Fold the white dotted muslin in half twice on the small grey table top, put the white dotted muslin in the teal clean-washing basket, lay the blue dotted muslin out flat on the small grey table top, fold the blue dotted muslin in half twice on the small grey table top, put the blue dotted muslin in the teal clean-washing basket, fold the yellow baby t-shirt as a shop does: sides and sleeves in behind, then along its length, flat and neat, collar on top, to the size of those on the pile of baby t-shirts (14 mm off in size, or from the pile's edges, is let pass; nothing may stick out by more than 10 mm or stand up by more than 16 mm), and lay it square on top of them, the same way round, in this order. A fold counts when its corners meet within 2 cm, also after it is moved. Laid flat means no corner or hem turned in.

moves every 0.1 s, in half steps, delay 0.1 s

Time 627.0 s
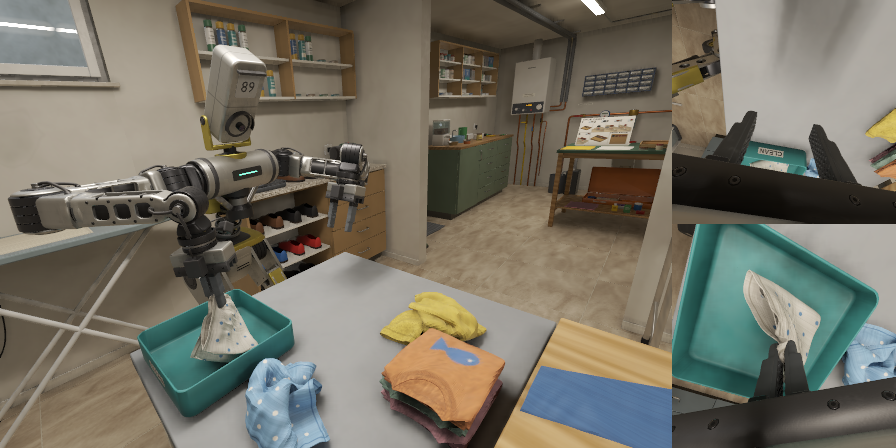C518 R433587390508600499599492493005e356531395 L498575464476594475572500431060e517548545

R466524505
R470528503
R474530503
R476530503
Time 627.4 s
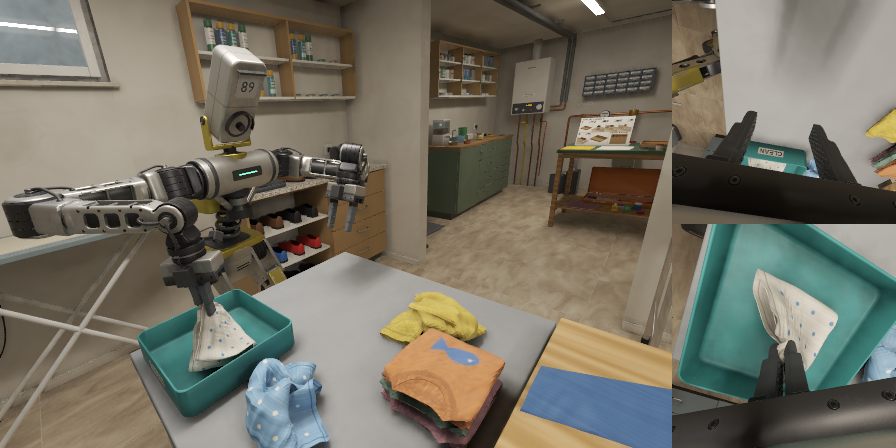C518 R426593392508600499599492493005e350533397 L498575464476594475572500431060e517548545

R478532503
R480536503
R482538503
R486536501
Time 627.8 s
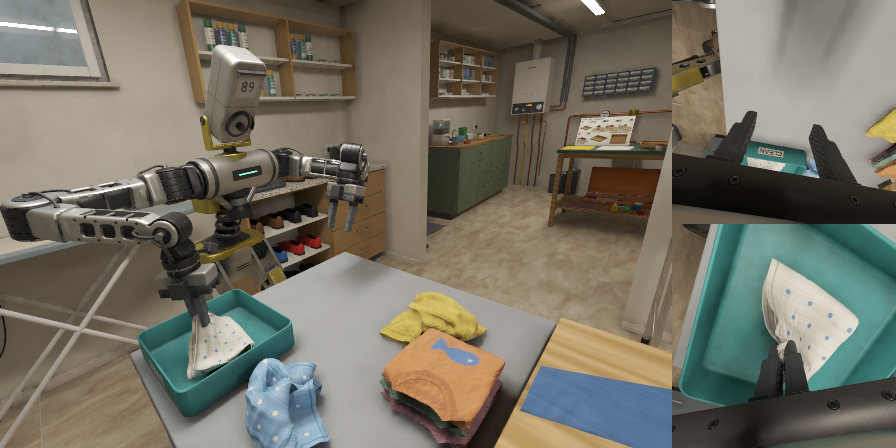C518 R422601392508600499599492493005e346535399 L498575464476594475572500431060e517548545

R488536501
R488536501500500496500
R488534501500500494500
R490528500500500494500
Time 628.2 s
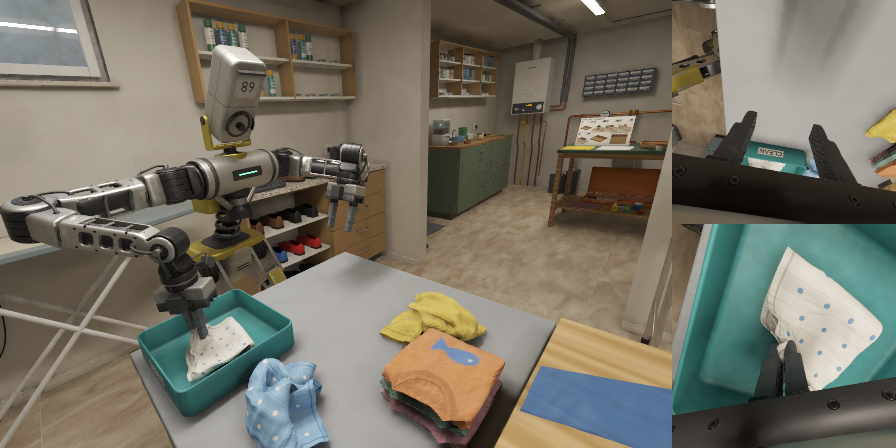C518 R419609392511599499599489493005e344536401 L498575464476594475572500431060e517548545

R494518502500500492500
R498510502
hold
hold
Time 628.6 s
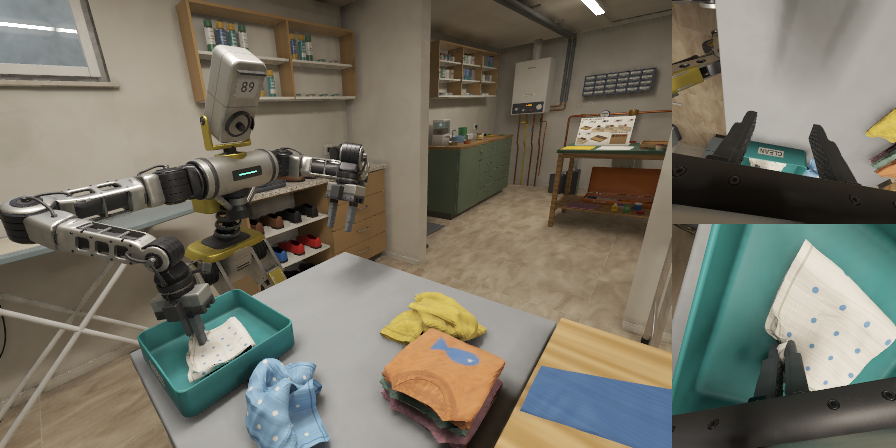C518 R419611393514599499599486493005e342536402 L498575464476594475572500431060e517548545

hold
R498500498500500506500
R498502498501500514507
R498504500501500518500
R496504502501500518509
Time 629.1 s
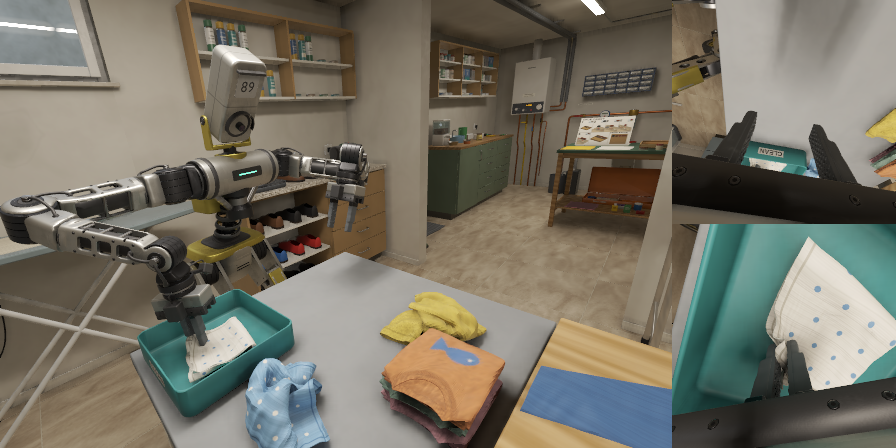C518 R418611392507600499599493493012e346536399 L498575464476594475572500431060e517548545

R492502500501500512500
R490500500500500506509
R488500501
R490500500500500500508
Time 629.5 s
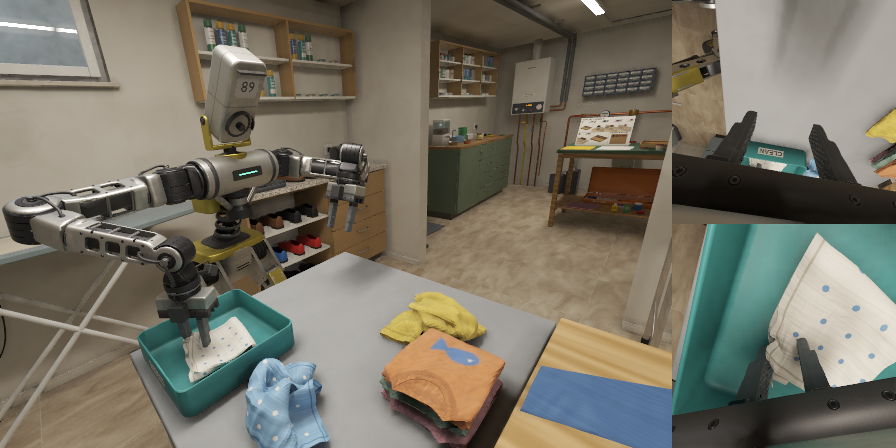C518 R417612393500600500600500493030e348536399 L498575464476594475572500431060e517548545

R490500500
R492500500500500500504
R492500500
R494498500
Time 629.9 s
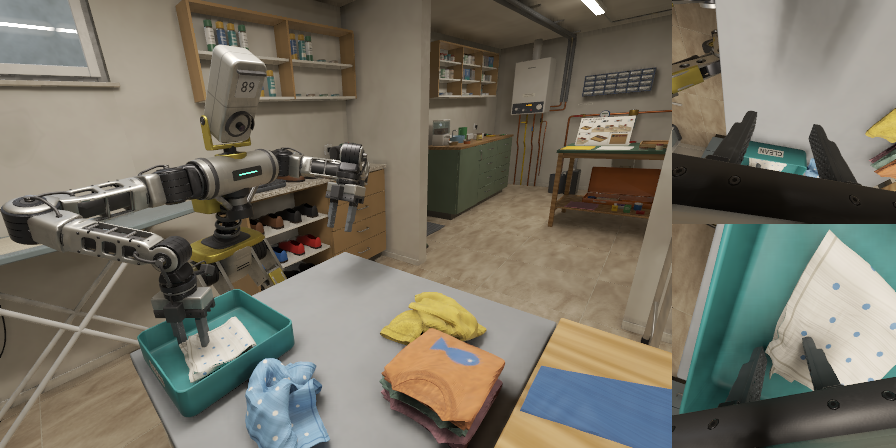C518 R415612393500600500600500493042e346536400 L498575464476594475572500431060e517548545

R496490500
R498480500
R498470500
R496464500
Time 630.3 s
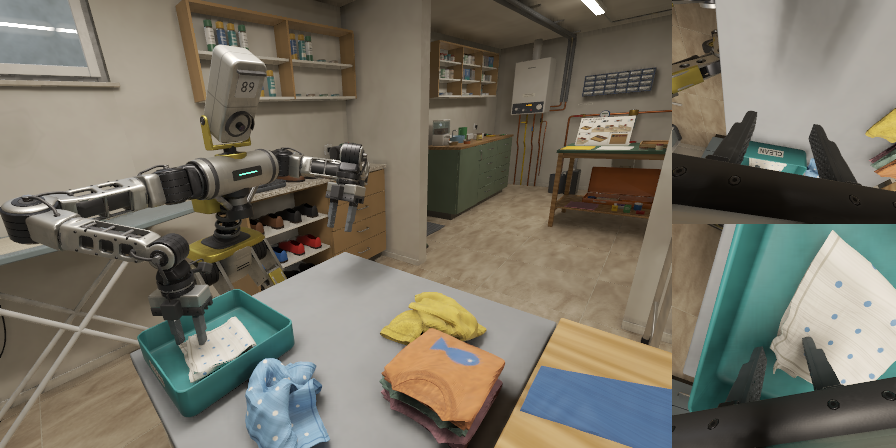C518 R414609393500600500600500493042e344536401 L498575464476594475572500431060e517548545

R496460500
R496460500
R498466500
R498476500
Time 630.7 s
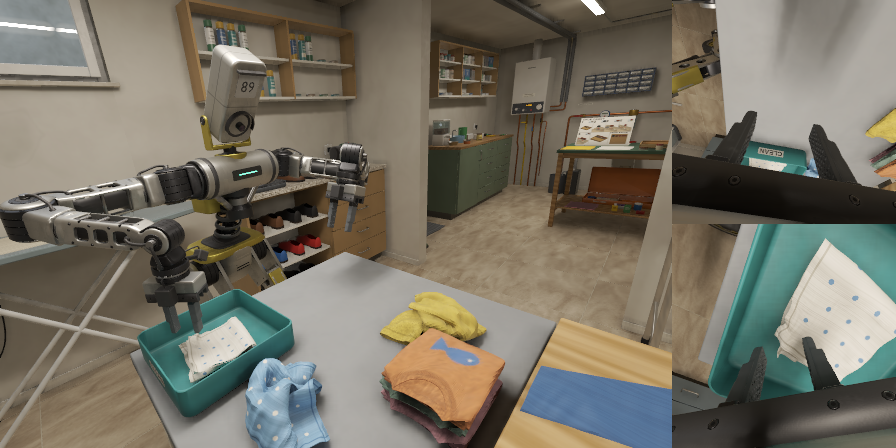C518 R413600393500600500600500493042e342536402 L498575464476594475572500431060e517548545

R498488500
hold
hold
hold
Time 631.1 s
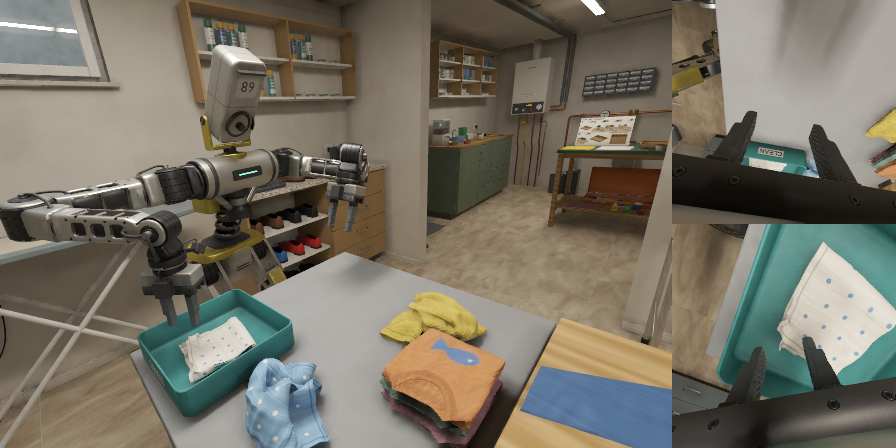C518 R413598393500600500600500493042e342535402 L498575464476594475572500431060e517548545

R506504500500502502493
R512508497500502504481
R518514493500504508500
R522518491502504510488
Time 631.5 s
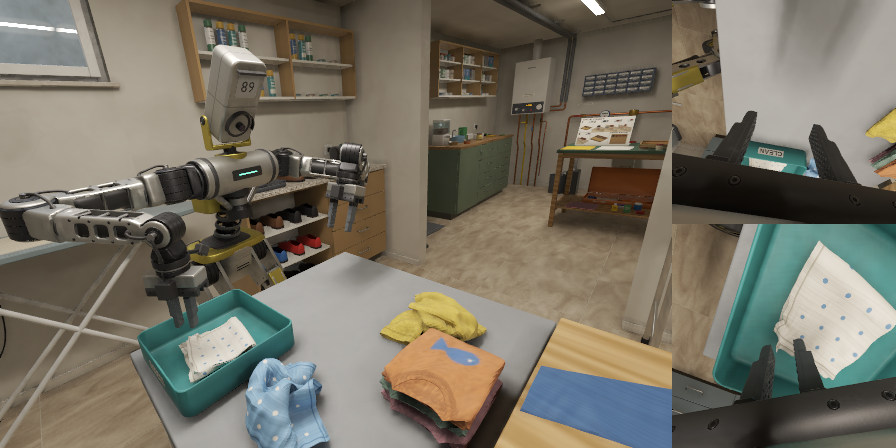C518 R415600392497600500600503491023e346535400 L498575464476594475572500431060e517548545

R522522491502504510500
R522522491500504510496
R518526493500504508500
R514530495500502506500
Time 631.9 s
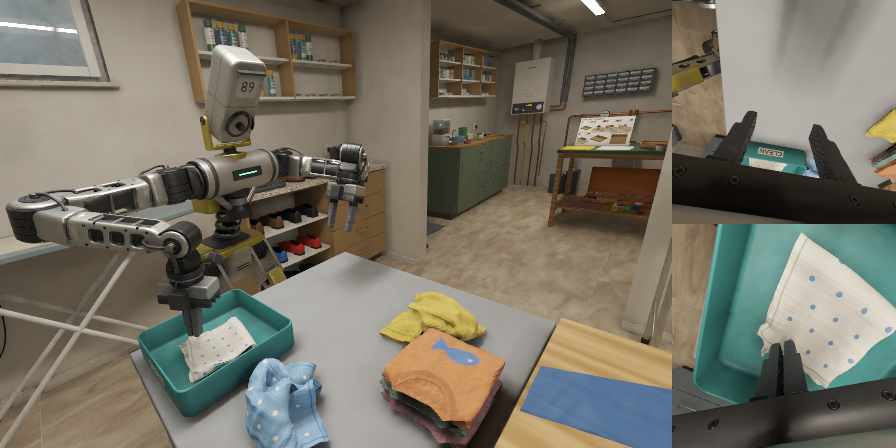C518 R419605390489599502599511488003e355535395 L498575464476594475572500431060e517548545

R506532498
R502532500
R500526500
R500520500500502500506
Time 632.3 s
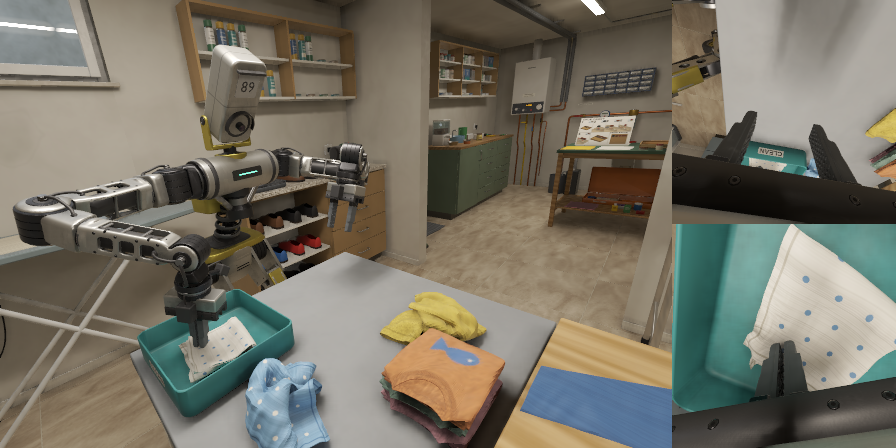C518 R420611390488599502599512488003e358535394 L498575464476594475572500431060e517548545

R498510500500500496500
R496502500500500494507
R492502500500500494500
R492502500500500494506
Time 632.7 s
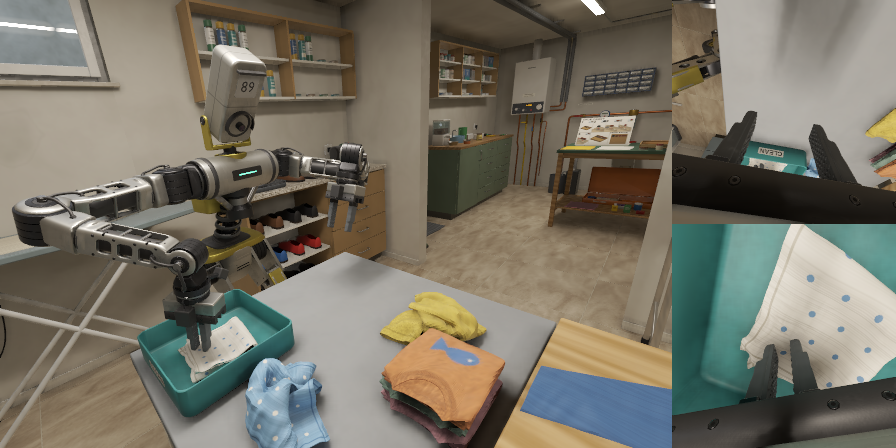C518 R419612390491600501599509488016e356536395 L498575464476594475572500431060e517548545

R492500502500500494500
R492502502500500496506
R492502500
R494502500500500498505
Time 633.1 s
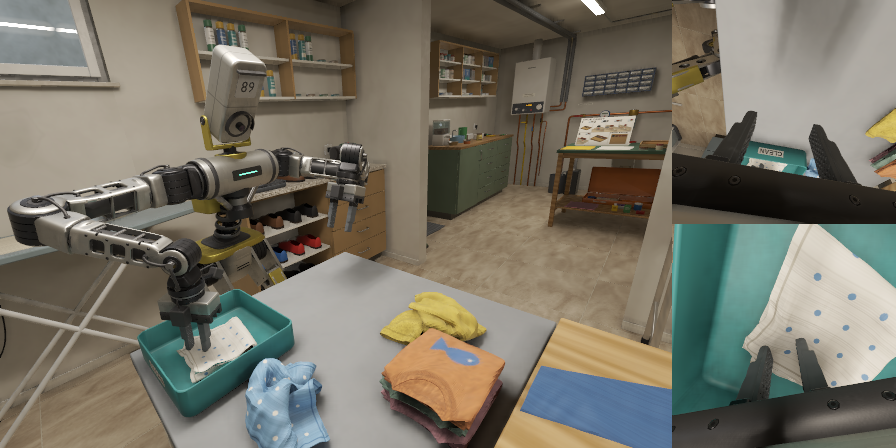C518 R418612390494600501599506488028e352536396 L498575464476594475572500431060e517548545

R494500500
R492500500500500498506
R492502500
R494502500500500498506
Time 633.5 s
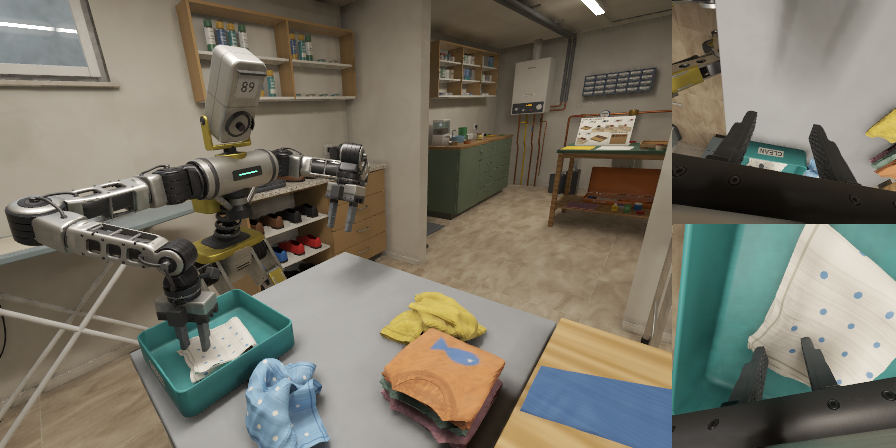C518 R416612390496600501599504487044e350536397 L498575464476594475572500431060e517548545

R494500500
R494500500500500500506
R492502500
R492502502500500500506
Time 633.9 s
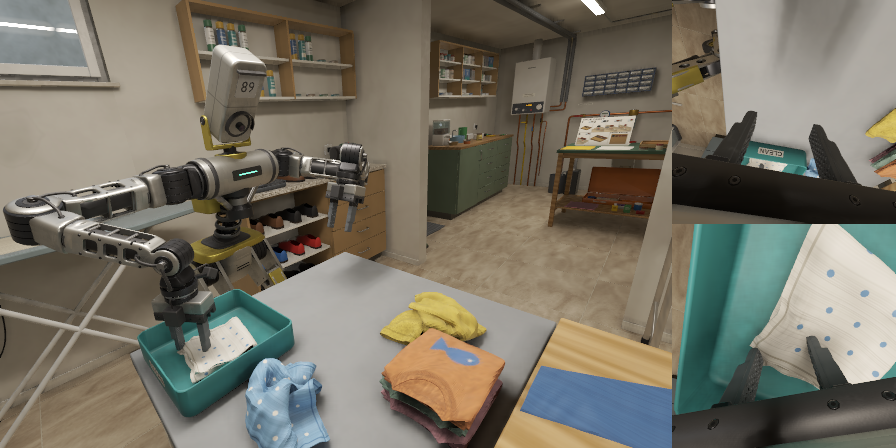C518 R415612391497600501599503487056e349536398 L498575464476594475572500431060e517548545

R492500502
R494500500500500500500
R494494500
R494484500
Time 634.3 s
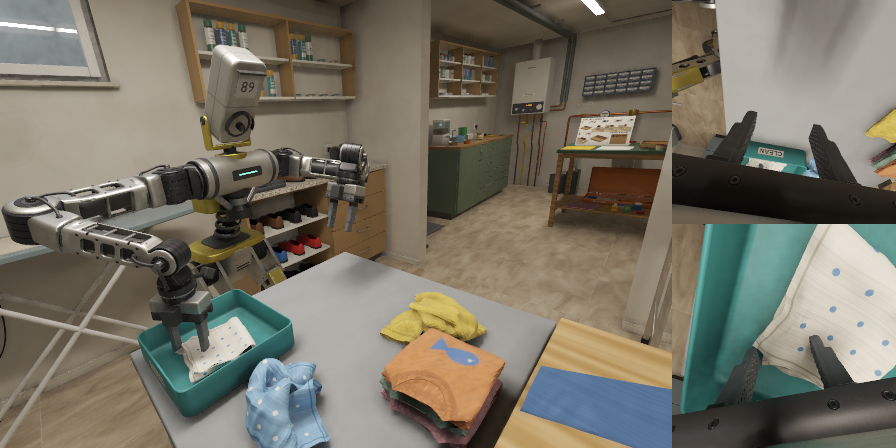C518 R414612391497600501599503488056e347536399 L498575464476594475572500431060e517548545

R494474500
R492470500
R492468500
R492468502
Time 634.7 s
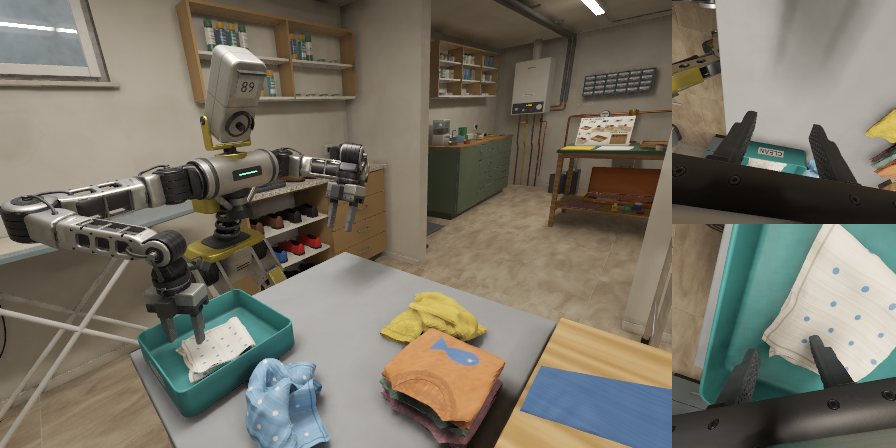C518 R412606391497600501599503488056e344535401 L498575464476594475572500431060e517548545

R494472502
R494480500
R496488500
hold
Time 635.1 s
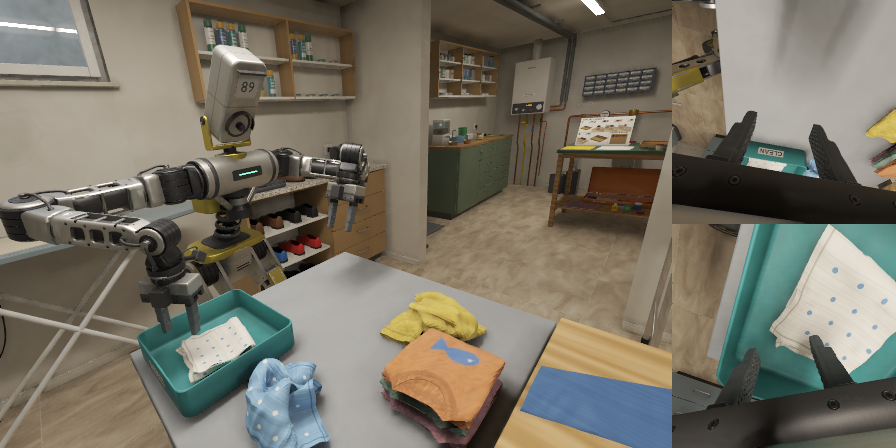C518 R411601391497600501599503487056e342535402 L498575464476594475572500431060e517548545

hold
hold
R500496500498492500500
R500492500496484500500
R498488500494476500500
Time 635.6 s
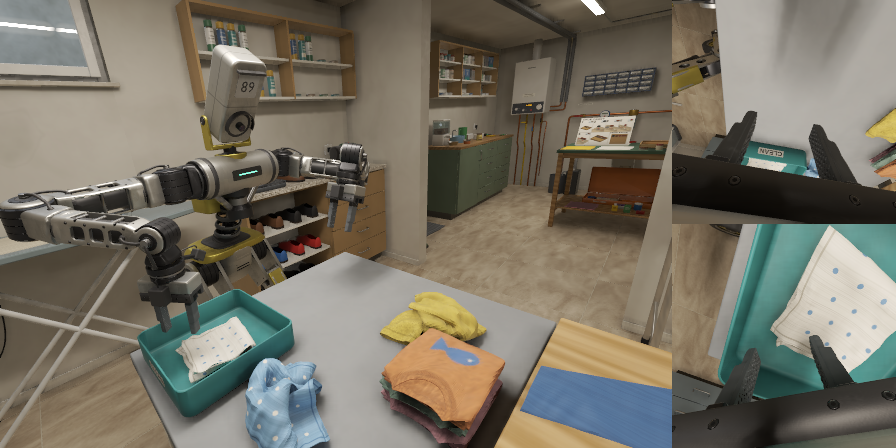C518 R411600391497600499600503491056e342535402 L498575464476594475572500431060e517548545

R496486500494470500500
R498484500492466498500
R498484498492464496500
R496488498490464496500
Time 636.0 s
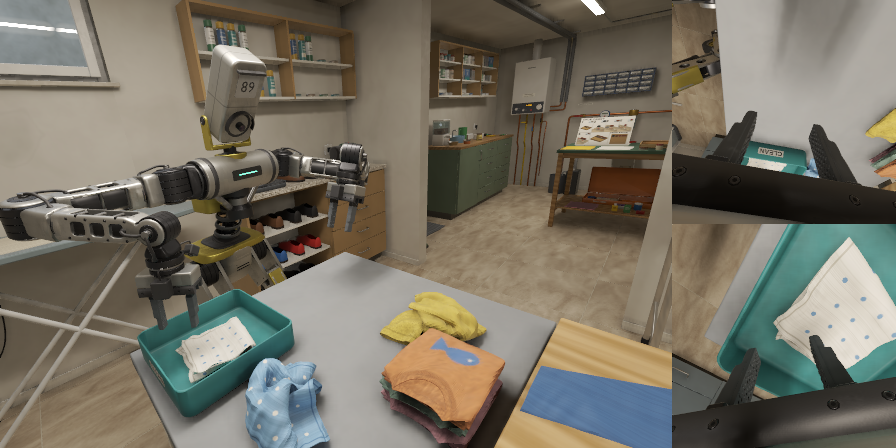C518 R410597391498600494599503514056e339535404 L498575464476594475572500431060e517548545

R498490498490464496500
R498492498492464494500e479506519
R498492498492464492500e477510521
R496496498492466492500e477508521
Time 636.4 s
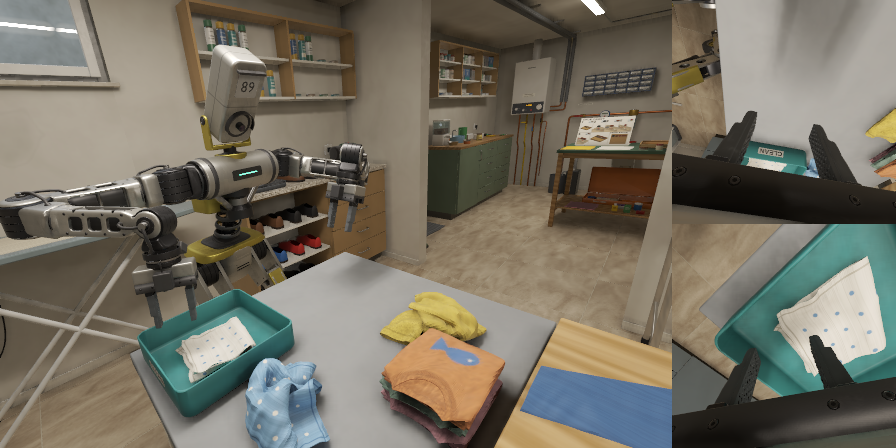C518 R410595391505599487592501540056e335536407 L498575464476594475572500431060e517548545

R496498498492466492500
R496500496492466492500
R498500496490464490500
R500502496489464488500
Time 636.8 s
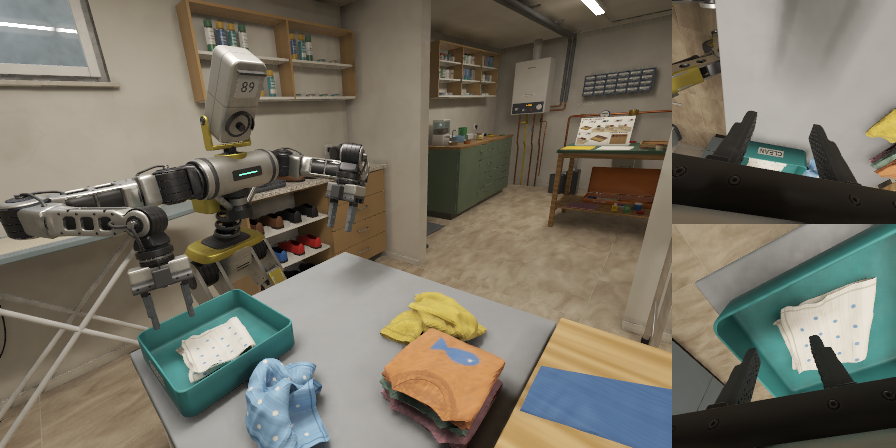C518 R409595390514597483578499562056e329537413 L498575464476594475572500431060e517548545

R500502494491466488500
R500504492493468488500e475510529
R500506492493468486500
R500508494491466484500
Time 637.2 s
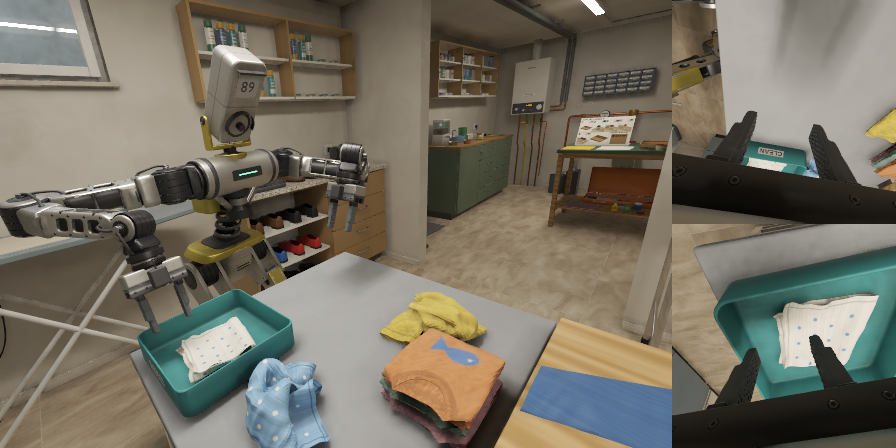C518 R409595389528594482560498580056e324539419 L498575464476594475572500431060e517548545

R500510494491466484500
R500508492493466484500
R500508490493468484500
R502510490493468482500e485512523
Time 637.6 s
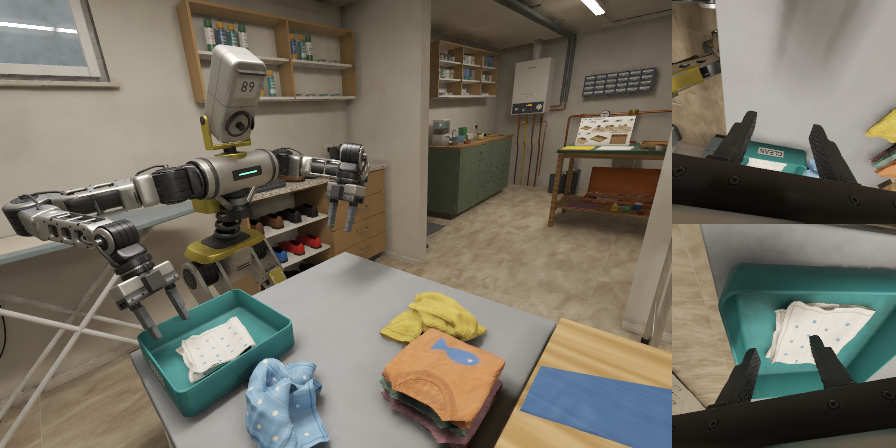C518 R409597387543589486538497593056e320539425 L498575464476594475572500431060e517548545

R502512492493468482500e493516516
R502512492493468484500e493514512
R502510492493470484500
R502508492495476486500
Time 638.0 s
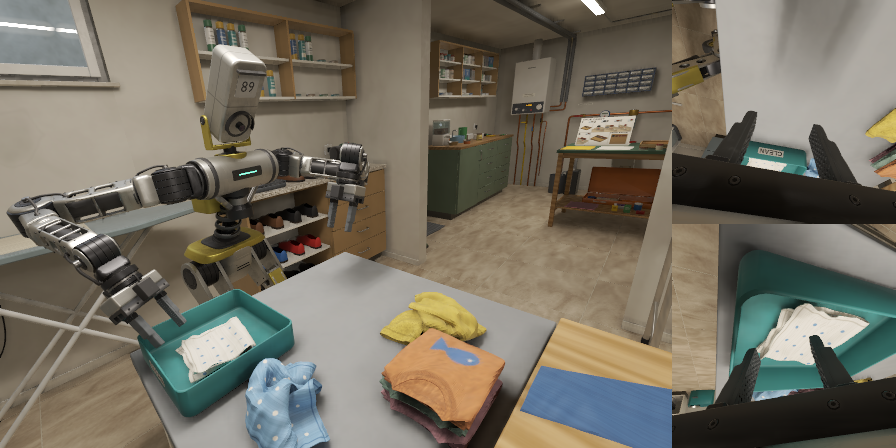C518 R409600385556583493515499599056e318542428 L498575464476594475572500431060e517548545

R500506494496482490500
R500504498498490494500
R500502500
hold
